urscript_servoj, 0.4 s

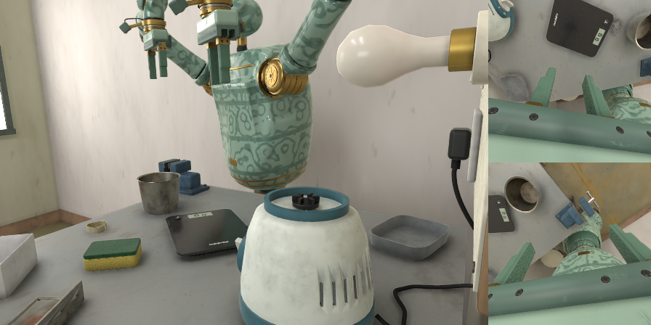R joints 139 10 -91 90 -93 117 -137, 411 14 378, 0 0 -100, 0 -100 0, 110. L joints 15 128 6 108 162 -106 49, 394 423 345, -2 2 -100, -5 -100 -2, 40. Torso joints 240. Camera 698 1077 313, -47 -86 -20, -88 48 -3
servoj([2.4234, 0.1679, -1.5852, 1.5698, -1.6213, 2.0400, -2.3992]) # right
rq_move(0) # right
servoj([0.2613, 2.2357, 0.1049, 1.8824, 2.8241, -1.8519, 0.8500]) # left
rq_move(161) # left
set_torso([0.240])

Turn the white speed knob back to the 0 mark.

servoj([2.4242, 0.1687, -1.5845, 1.5708, -1.6209, 2.0407, -2.3988]) # right
servoj([0.0271, 2.1993, 0.1678, 1.7774, 2.7558, -1.9112, 0.6342]) # left
rq_move(172) # left
